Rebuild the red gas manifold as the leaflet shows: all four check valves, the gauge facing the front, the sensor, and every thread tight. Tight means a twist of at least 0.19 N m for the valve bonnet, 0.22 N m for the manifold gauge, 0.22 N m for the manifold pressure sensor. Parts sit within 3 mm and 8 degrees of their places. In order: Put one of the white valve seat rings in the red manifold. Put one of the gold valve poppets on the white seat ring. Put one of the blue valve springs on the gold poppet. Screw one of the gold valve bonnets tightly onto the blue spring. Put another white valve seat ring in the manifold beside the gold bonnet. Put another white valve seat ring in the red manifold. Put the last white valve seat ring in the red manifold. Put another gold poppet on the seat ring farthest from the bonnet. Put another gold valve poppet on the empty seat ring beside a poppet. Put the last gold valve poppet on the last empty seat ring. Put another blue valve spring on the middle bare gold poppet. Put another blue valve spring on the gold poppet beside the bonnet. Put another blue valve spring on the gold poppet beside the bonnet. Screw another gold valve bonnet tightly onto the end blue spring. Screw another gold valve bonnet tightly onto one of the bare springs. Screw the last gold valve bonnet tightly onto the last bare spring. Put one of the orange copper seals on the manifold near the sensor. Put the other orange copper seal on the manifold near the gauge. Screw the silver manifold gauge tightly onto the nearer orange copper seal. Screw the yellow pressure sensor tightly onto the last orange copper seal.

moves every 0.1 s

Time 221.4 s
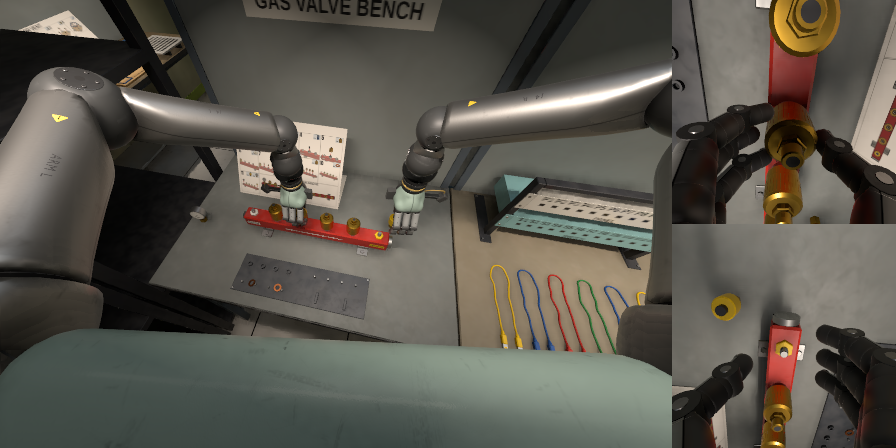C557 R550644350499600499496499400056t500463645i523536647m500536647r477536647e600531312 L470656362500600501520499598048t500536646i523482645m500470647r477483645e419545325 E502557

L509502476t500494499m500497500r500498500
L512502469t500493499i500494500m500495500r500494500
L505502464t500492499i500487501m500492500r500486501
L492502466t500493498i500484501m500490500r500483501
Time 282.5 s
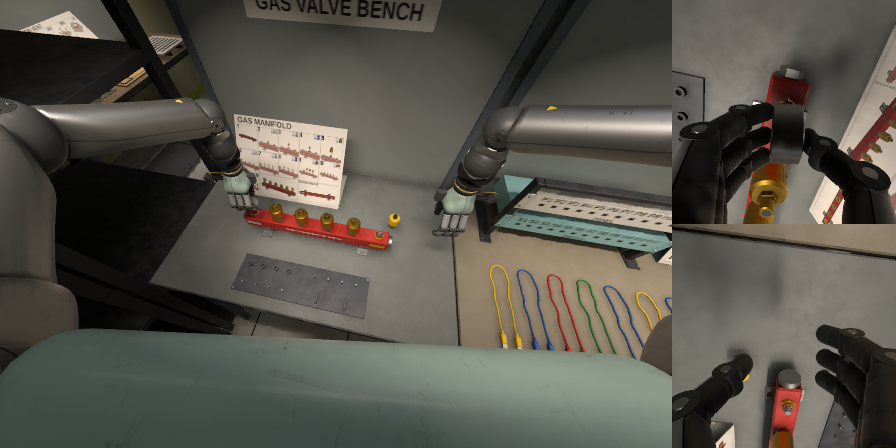C557 R582644349499600499496499400056t500463645i523536647m500536647r477536647e622536298 L428654373500600500505500600020t500520645i523483646m500483646r477482646e396548315 E502557

L500498498t500472486i500513495m500514495r500513495
Lt500472486i500515495m500515495r500515495
Lm500515494
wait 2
L500498498500504500500
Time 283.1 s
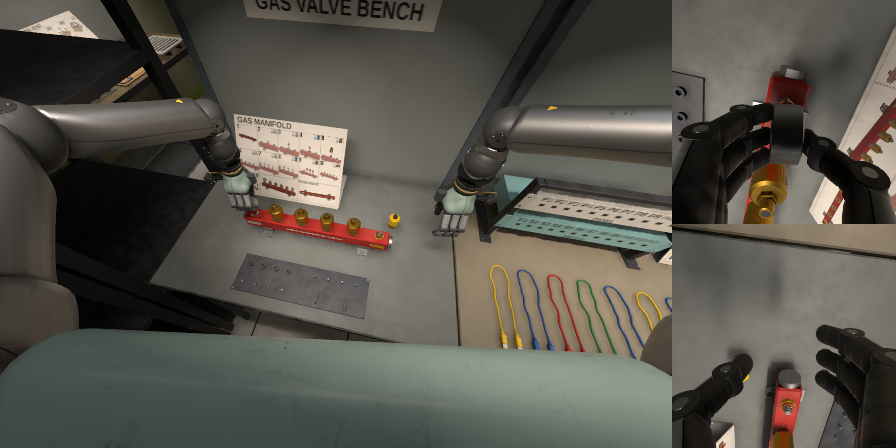C557 R582644348499600499496499400056t500463645i523536647m500536647r477536647e622536297 L428654372500600499506501600018t500519644i523484646m500484646r477484646e396548315 E502557

L500498497500510500500
L499498497501512500500
L499498497501511500500
L500498497500509500500i500517493r500511496
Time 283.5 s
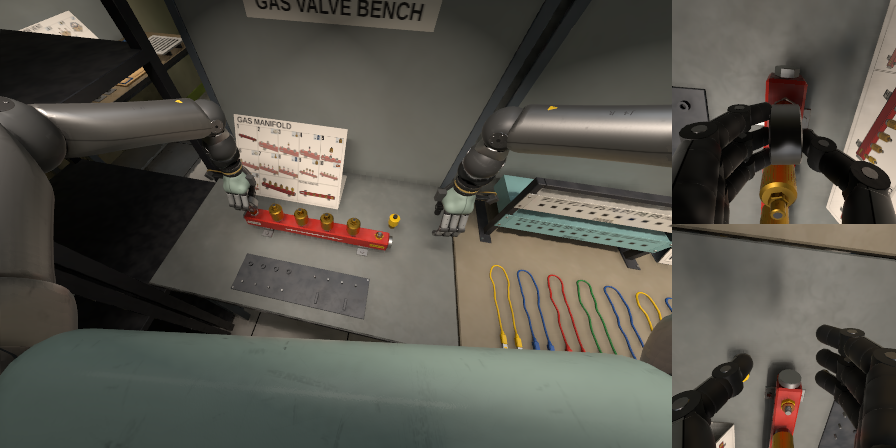C557 R582644348499600499496499400056t500463645i523536647m500536647r477536647e622536297 L428654372500600500520500598018t500520644i523482647m500484646r477486646e396548315 E502557

L500498497500507500500
hold
hold
L500498497500505500500
